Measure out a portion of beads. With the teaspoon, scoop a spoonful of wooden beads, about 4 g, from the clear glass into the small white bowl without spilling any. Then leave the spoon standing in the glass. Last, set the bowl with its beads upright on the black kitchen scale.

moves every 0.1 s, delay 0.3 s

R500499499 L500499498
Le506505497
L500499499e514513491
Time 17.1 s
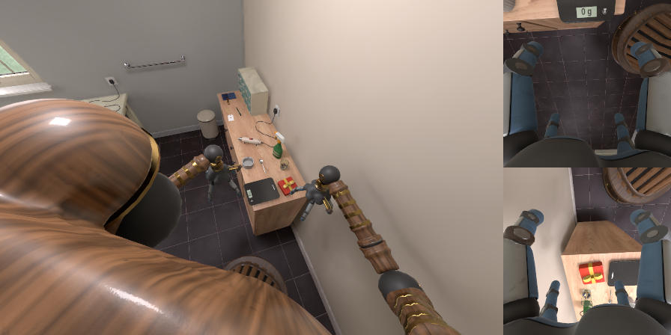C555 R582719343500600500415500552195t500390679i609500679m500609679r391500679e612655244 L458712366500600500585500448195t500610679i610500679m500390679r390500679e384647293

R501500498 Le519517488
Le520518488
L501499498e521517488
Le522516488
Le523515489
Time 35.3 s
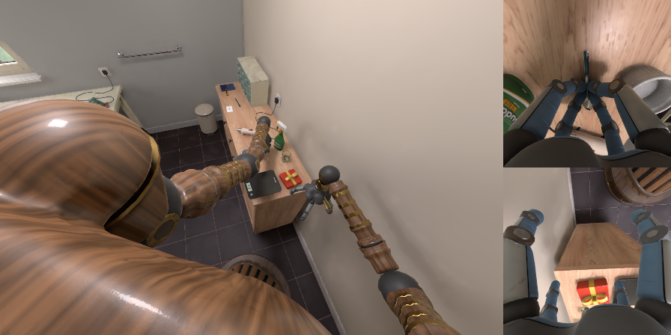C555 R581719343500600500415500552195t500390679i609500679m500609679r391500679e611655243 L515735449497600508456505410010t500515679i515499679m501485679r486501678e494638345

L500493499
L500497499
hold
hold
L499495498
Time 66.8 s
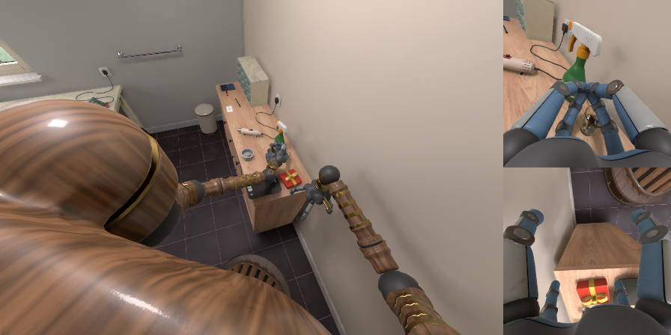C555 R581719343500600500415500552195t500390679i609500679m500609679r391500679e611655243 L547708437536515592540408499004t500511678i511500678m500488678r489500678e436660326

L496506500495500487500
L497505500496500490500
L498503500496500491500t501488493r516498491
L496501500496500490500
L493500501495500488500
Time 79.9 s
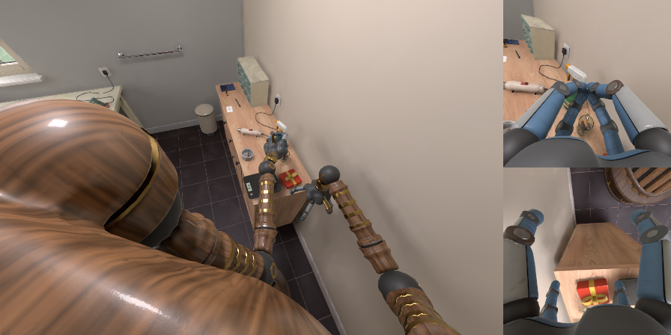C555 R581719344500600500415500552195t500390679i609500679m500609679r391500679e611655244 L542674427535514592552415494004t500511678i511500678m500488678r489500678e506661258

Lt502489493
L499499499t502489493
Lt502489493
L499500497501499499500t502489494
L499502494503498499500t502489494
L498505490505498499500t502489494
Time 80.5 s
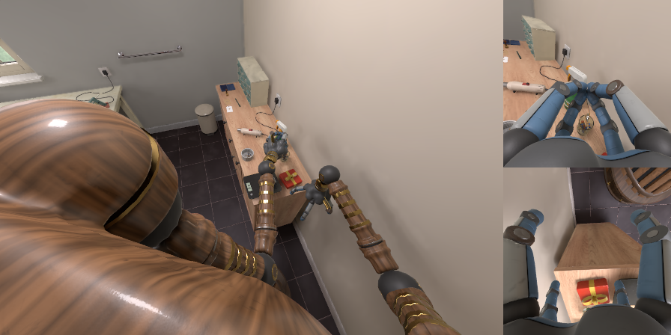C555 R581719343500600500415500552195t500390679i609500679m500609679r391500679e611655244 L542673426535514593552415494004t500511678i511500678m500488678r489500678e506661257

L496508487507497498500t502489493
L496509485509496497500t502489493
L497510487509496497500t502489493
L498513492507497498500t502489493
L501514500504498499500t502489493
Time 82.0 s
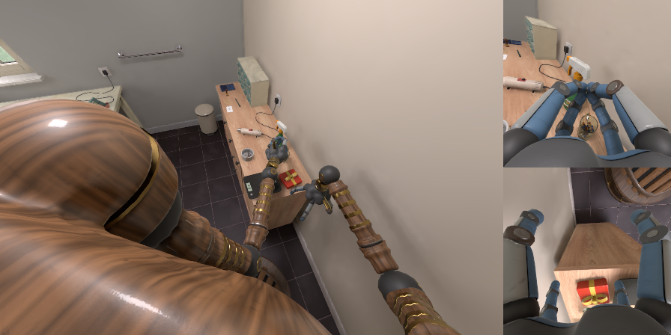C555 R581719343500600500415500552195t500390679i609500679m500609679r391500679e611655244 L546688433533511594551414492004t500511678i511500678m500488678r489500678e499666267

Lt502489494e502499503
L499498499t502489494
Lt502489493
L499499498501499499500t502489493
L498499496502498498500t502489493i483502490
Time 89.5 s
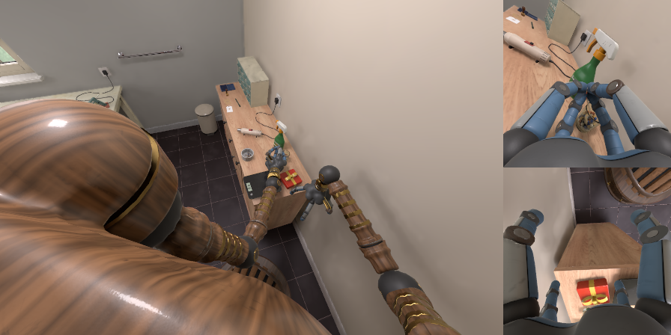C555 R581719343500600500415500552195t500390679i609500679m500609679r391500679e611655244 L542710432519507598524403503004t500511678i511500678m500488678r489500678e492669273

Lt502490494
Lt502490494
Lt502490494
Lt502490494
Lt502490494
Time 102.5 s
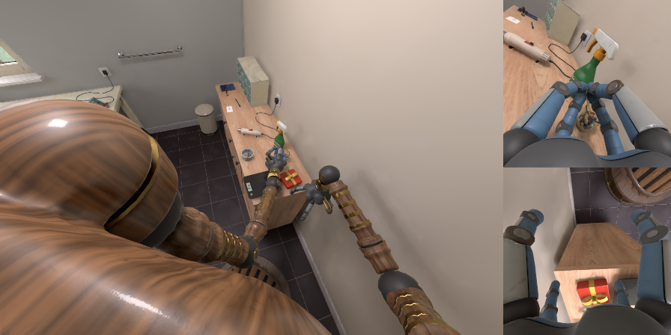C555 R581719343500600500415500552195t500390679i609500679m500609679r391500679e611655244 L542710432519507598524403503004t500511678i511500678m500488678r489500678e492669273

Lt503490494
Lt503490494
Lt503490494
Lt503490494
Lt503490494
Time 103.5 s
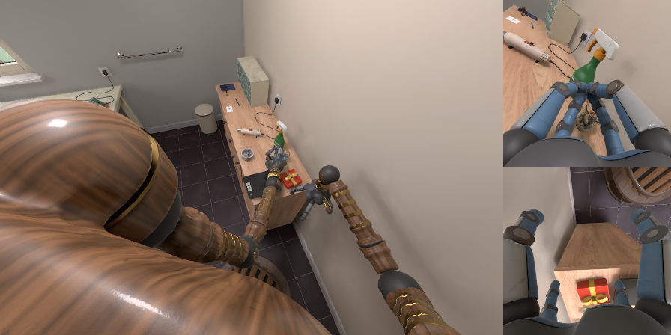C555 R581719343500600500415500552195t500390679i609500679m500609679r391500679e611655244 L542710432519507598524403503004t500511678i511500678m500488678r489500678e492669273

Lt503490494
Lt503490494
Lt503490494
Lt503490494
Lt503490494
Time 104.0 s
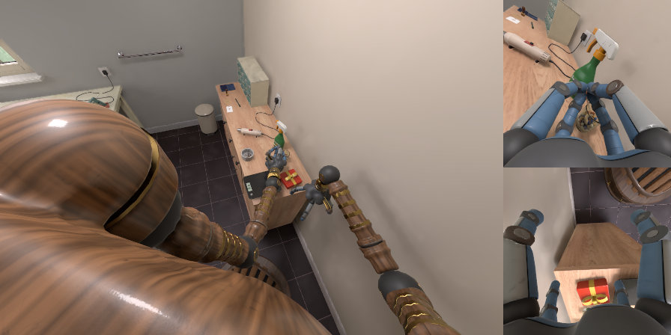C555 R581719343500600500415500552195t500390679i609500679m500609679r391500679e611655244 L542710432519507598524403503004t500511678i511500678m500488678r489500678e492669273

Lt503490494
Lt503490494
Lt503490494
Lt503490494
Lt503490494
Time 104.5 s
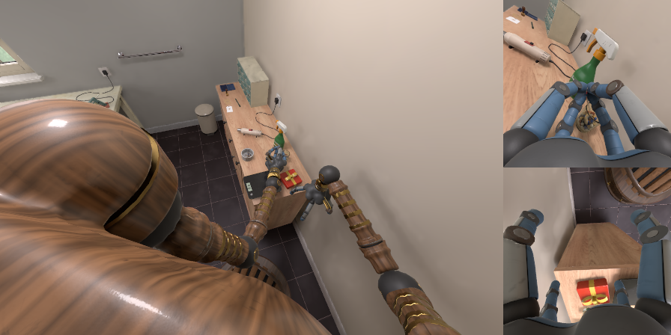C555 R581719343500600500415500552195t500390679i609500679m500609679r391500679e611655244 L542710432519507598524403503004t500511678i511500678m500488678r489500678e492669273

Lt503490494
Lt503490494
Lt503490494
Lt503490494
Lt503490494
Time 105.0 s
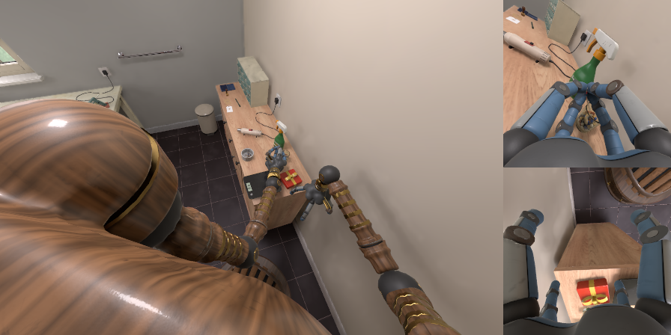C555 R581719343500600500415500552195t500390679i609500679m500609679r391500679e611655244 L542710432519507598524403503004t500511678i511500678m500488678r489500678e492669273

Lt503490494
Lt503490494
Lt503490494
Lt503490494
Lt503490494
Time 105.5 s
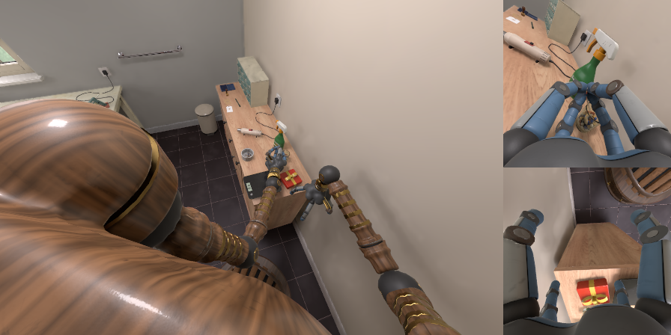C555 R581719343500600500415500552195t500390679i609500679m500609679r391500679e611655244 L542710432519507598524403503004t500511678i511500678m500488678r489500678e492669273

Lt503490494
Lt503490494
Lt503490494
Lt503490494
Lt503490494
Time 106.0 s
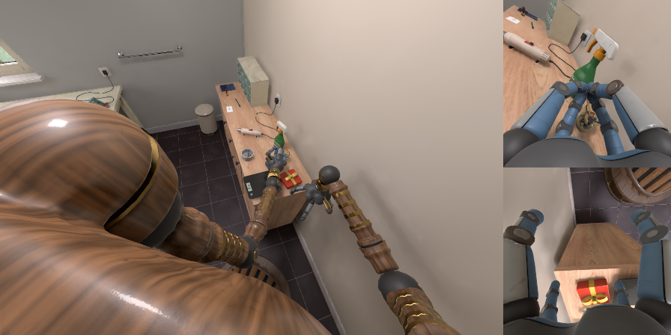C555 R581719343500600500415500552195t500390679i609500679m500609679r391500679e611655244 L542710432519507598524403503004t500511678i511500678m500488678r489500678e492669273

Lt503490494
Lt503490494
Lt503490494
Lt503490494
Lt503490494
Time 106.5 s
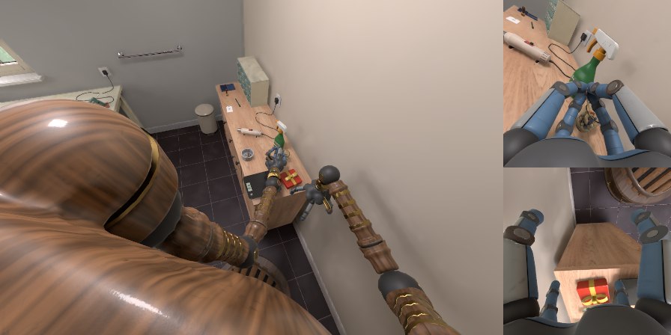C555 R581719343500600500415500552195t500390679i609500679m500609679r391500679e611655244 L542710432519507598524403503004t500511678i511500678m500488678r489500678e492669273

Lt503490494
Lt503490494
Lt503490494
Lt503490494
Lt503490494
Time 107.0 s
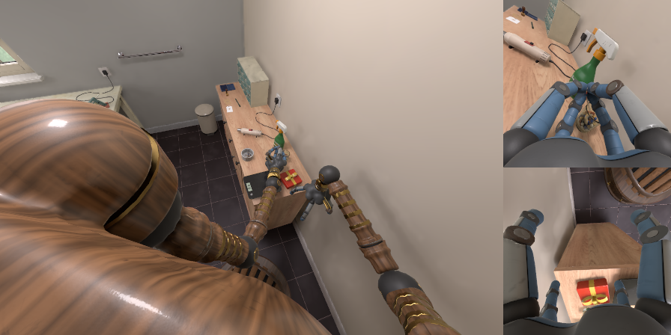C555 R581719343500600500415500552195t500390679i609500679m500609679r391500679e611655244 L542710432519507598524403503004t500511678i511500678m500488678r489500678e492669273

Lt503490494
Lt503490494
Lt503490494
Lt503490494
Lt503490494
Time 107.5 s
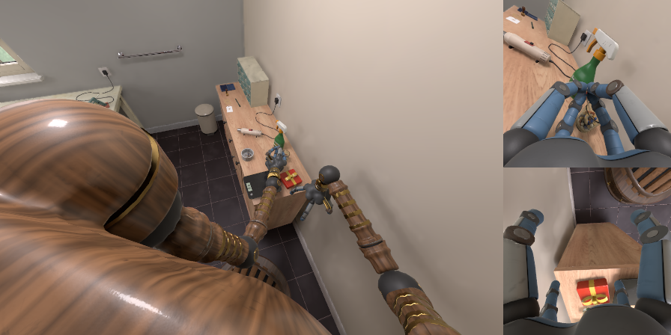C555 R581719343500600500415500552195t500390679i609500679m500609679r391500679e611655244 L542710432519507598524403503004t500511678i511500678m500488678r489500678e492669273

Lt503490494
Lt503490494
Lt503490494
Lt502491495i485503491m498513492r514497491
Lt501496498i494501497m499506497r506499497
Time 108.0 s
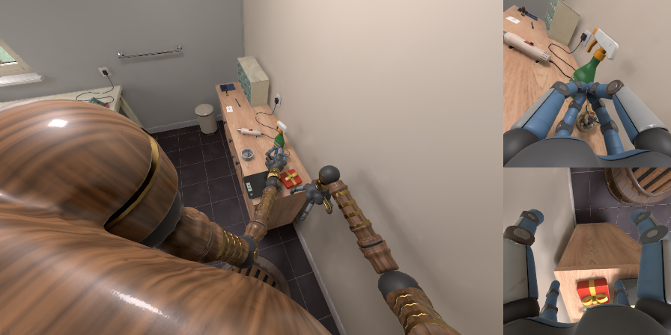C555 R581719343500600500415500552195t500390679i609500679m500609679r391500679e611655244 L542710432519507598524403503004t500511678i511500678m500488678r489500678e492669273

Lt500501500i501500500m500499500r499500500
Lt500501500m500499500
Lt500502500i501500500m500498500r499500500
Lt500502499i502500499m499498499r498499499
Lt500504499i505501499m499496499r495499499
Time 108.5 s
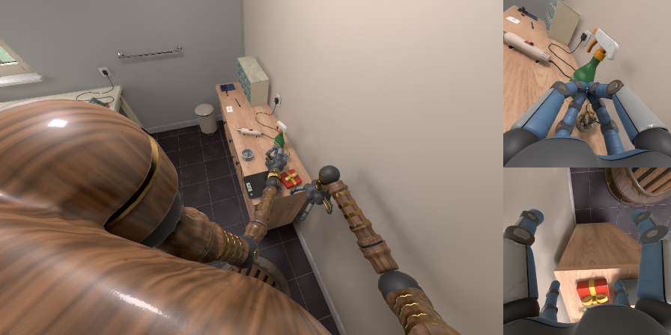C555 R581719343500600500415500552195t500390679i609500679m500609679r391500679e611655244 L542710432519507598524403503007t500513679i512499679m500486678r487500679e492669273

Lt500511500i513501500m499488500r488499500
Lt500515501i517501501m500484501r483500501
Lt500518501i519500501m500481501r481500501
Lt500518501i518500501m500481501r481500501
Lt500518500i519500500m500481500r482500500
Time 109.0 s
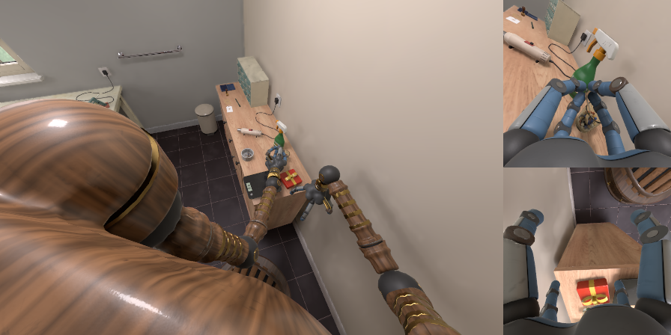C555 R581719343500600500415500552195t500390679i609500679m500609679r391500679e611655244 L542710432519507598525403503022t500521678i520500678m500479678r480500678e492669273

Lt500518500i519500500m500481500r481500500
Lt500518500i519500500m500481500r481500500
Lt500518500i519500500m500481500r481500500
Lt500515500i517500500m500484500r483500500
hold
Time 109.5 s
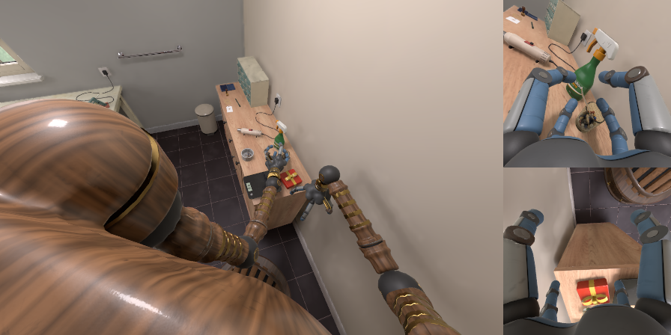C555 R581719343500600500415500552195t500390679i609500679m500609679r391500679e611655244 L542710432519507598525403503078t500549679i548500679m500451678r452500678e492669273

hold
hold
Lt500501500
hold
hold
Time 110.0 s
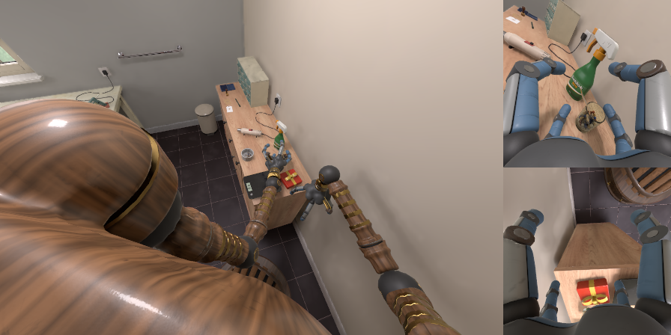C555 R581719343500600500415500552195t500390679i609500679m500609679r391500679e611655244 L542710432519507598525403503114t500566679i567500679m500433678r433500679e492669273

hold
hold
hold
L499499497e496502502
L498499494
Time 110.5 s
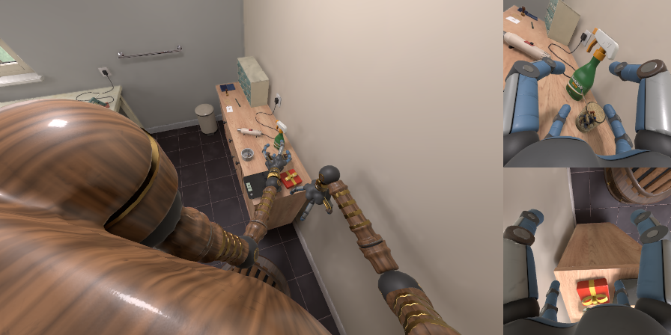C555 R581719343500600500415500552195t500390679i609500679m500609679r391500679e611655244 L542710432519507598525403503115t500567679i567500679m500433678r433500679e492669273

L497498490
L497497485e492502490
L495496483499501500500e489503487
L491496483498501500500e491502483
L483495486496503500500e495500481
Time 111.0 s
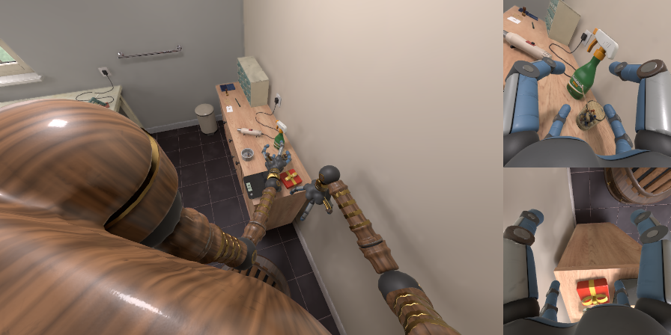C555 R581719343500600500415500552195t500390679i609500679m500609679r391500679e611655244 L542710429519507598525403503115t500567679i567500679m500433678r433500679e488670269

L477493491493505500500e502497479
L470491497490507501500e512494483
L464491501487509501500e518493490
L460490503486509501500e516495501
L459491503485509501500e508499512
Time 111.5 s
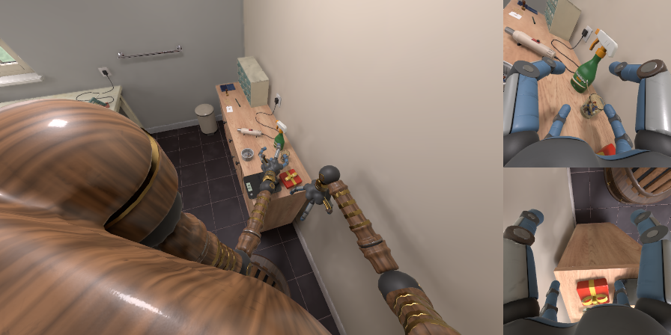C555 R581719344500600500415500552195t500390679i609500679m500609679r391500679e611655244 L534708422525516595525404510115t500567679i567500679m500433678r433500679e487669258

L458491504484510501500
L458491504484511501500e466513528
L461492505485510501500e449516533
L466493506485509502500
L474497507486507505500
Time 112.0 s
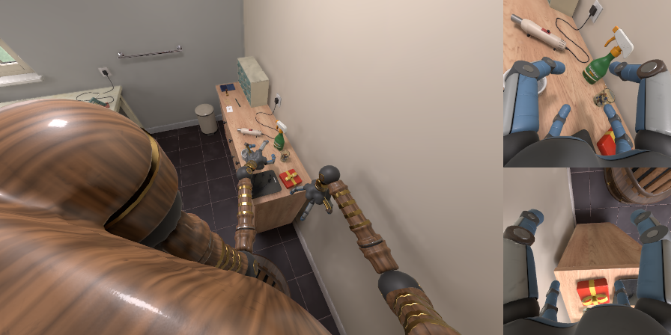C555 R581719344500600500415500552195t500390679i609500679m500609679r391500679e611655244 L513704424542542581531410530115t500567679i567500679m500433678r433500679e485670264

L483500507487505506500
L488502507488504507500
L492504506489503508500e438496540
L496505506490502508500e442491541
L497506507490502509500
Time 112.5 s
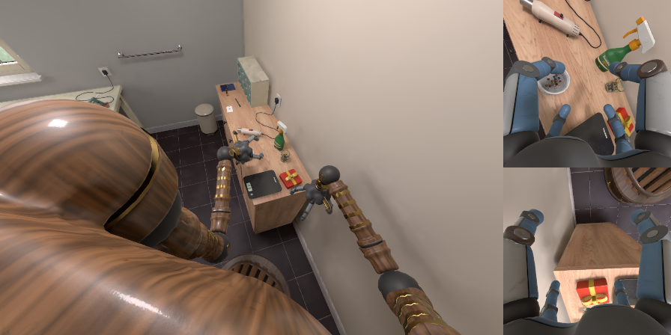C555 R581719343500600500415500552195t500390679i609500679m500609679r391500679e611655244 L499703427547564561542423548115t500567679i567500679m500433678r433500679e455675283

L497506509489502510500
L498506510488502510500
L497506511487502511500
L497506511487503512500
L498506511487503512500
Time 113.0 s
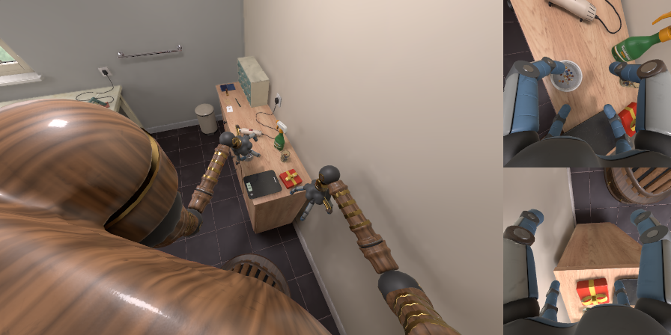C555 R581719343500600500415500552195t500390679i609500679m500609679r391500679e611655244 L496708431535583544556444561115t500567679i567500679m500433678r433500679e431666308

L497507511487502512500
L497507510487502512500
L497507510487502511500
L498506509488502510500
L498504507491502508500
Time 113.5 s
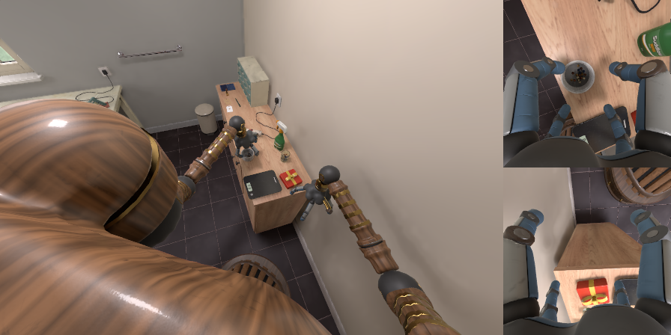C555 R581719343500600500415500552195t500390679i609500679m500609679r391500679e611655243 L494713437515597519568476569115t500567679i567500679m500433678r433500679e428650337

L499502504494501506500
L499501502496500504500
hold
hold
hold
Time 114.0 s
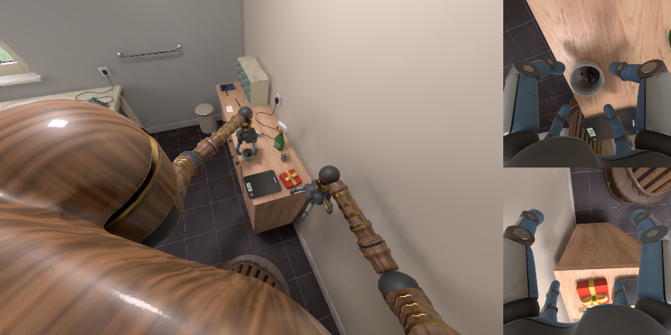C555 R581719343500600500415500552195t500390679i609500679m500609679r391500679e611655243 L492717440500600500572500569115t500567679i567500679m500433678r433500679e436639352

hold
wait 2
L501498498
L501498498
hold
hold
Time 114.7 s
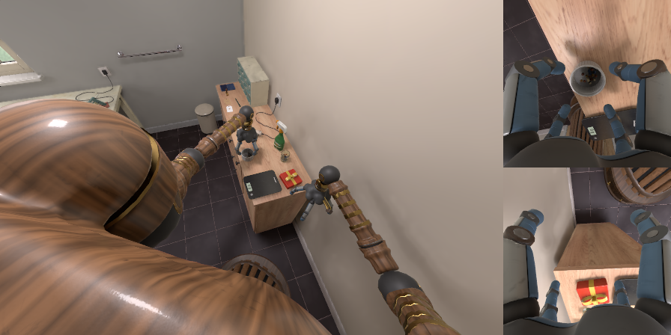C555 R581719343500600500415500552195t500390679i609500679m500609679r391500679e611655243 L492717441499600500572501569115t500567679i567500679m500433678r433500679e436639353

L500502498
L500506498
L500511498
L500515498
L500519498
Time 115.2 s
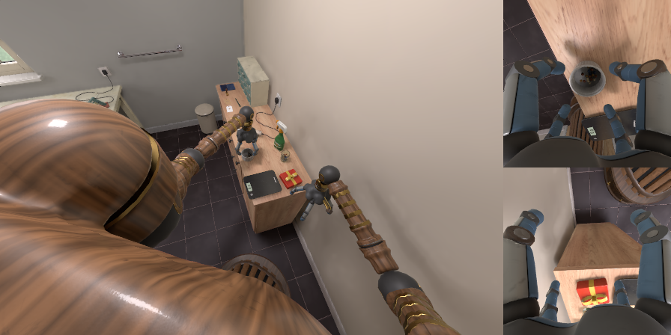C555 R581719343500600500415500552195t500390679i609500679m500609679r391500679e611655243 L492718440500600499572501569115t500567679i567500679m500433678r433500679e436639352

L500521499
L500519499
L500515498
L500510498
L500506498
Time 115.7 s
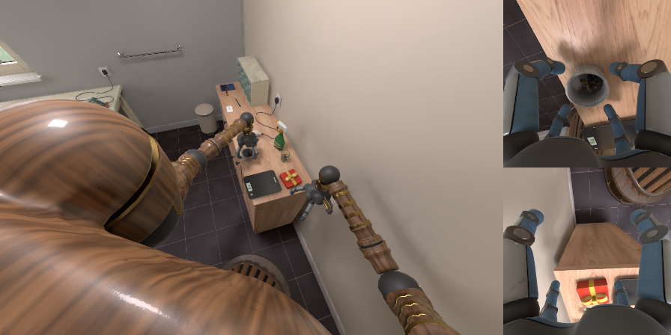C555 R581719343500600500415500552195t500390679i609500679m500609679r391500679e611655243 L492729440499600499572501569115t500567679i567500679m500433678r433500679e439640352

hold
hold
hold
hold
Lt500497500i497500500m500503500r503500500
